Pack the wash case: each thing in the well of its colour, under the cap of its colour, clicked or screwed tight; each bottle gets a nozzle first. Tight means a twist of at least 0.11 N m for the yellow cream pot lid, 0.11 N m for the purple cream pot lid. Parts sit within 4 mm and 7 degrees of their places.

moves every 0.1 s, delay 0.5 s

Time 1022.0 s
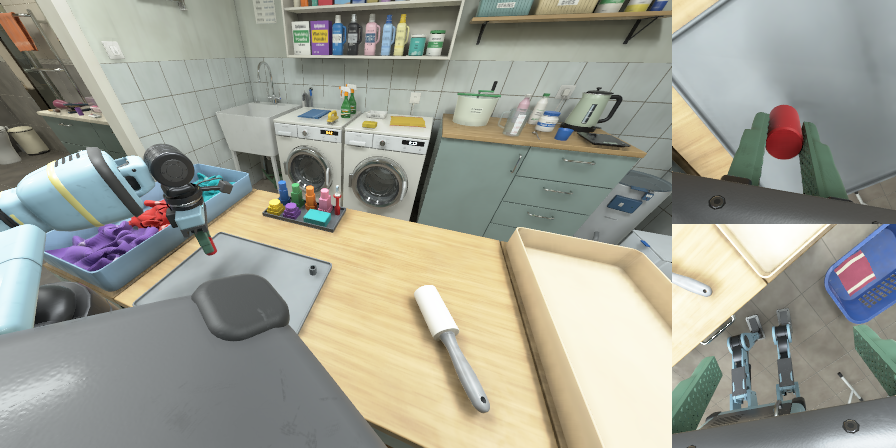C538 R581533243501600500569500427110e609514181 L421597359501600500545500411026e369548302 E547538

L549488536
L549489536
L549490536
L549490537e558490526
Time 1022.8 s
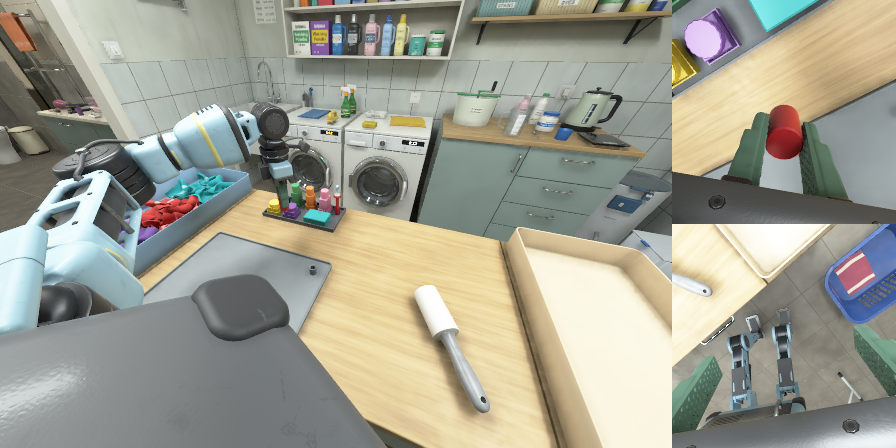C538 R580533243501600500569500427110e609514181 L465584390502600499545499411026e405543342 E547538

L529500523
L521501518
L512503511
L504504506
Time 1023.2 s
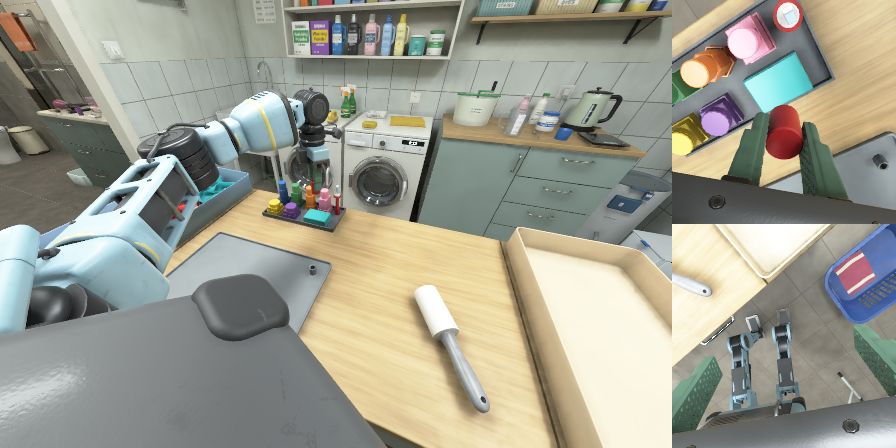C538 R581533243501600500569500427110e609514181 L486580405502600499545498411026e432539352 E547538

hold
hold
hold
hold
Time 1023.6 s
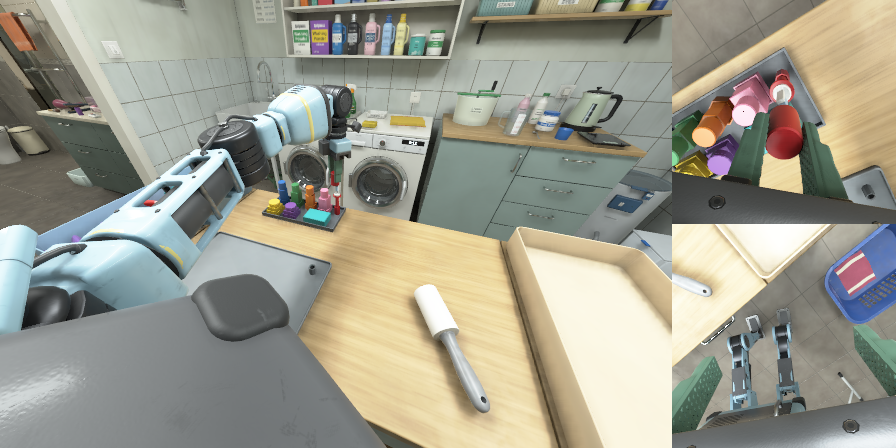C538 R580532243501600500569500427110e609513181 L500579415502600499545498410026e456536352 E547538

L500501500
L499503500
L499505500
L500506500
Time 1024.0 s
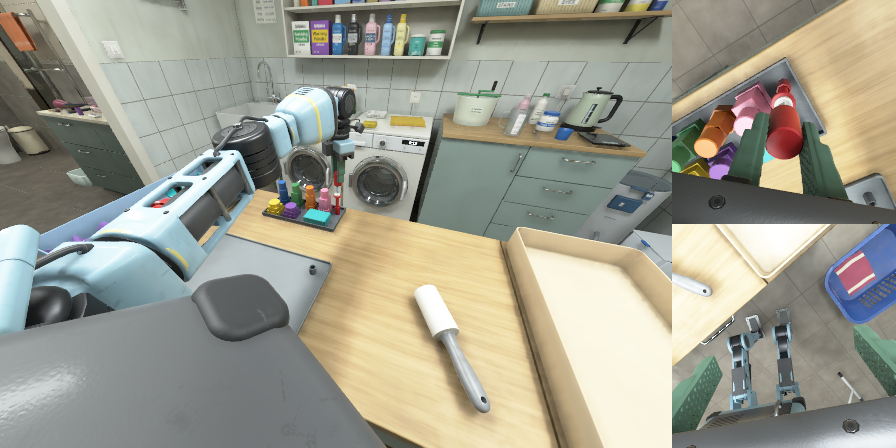C538 R580533243501600500569500427110e609513181 L501580417502600500545499410026e459536352 E547538

L500506500
L500505500
L500505500
L500505499
L500505500
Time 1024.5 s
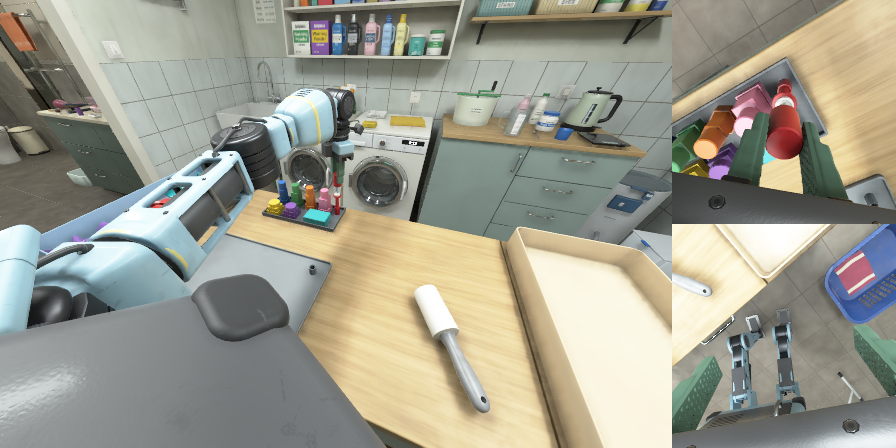C538 R580533243500600500569500427110e609513181 L501581417502600500545499410026e459537352 E547538

L500505500
L500506500
L500506500
L500505500
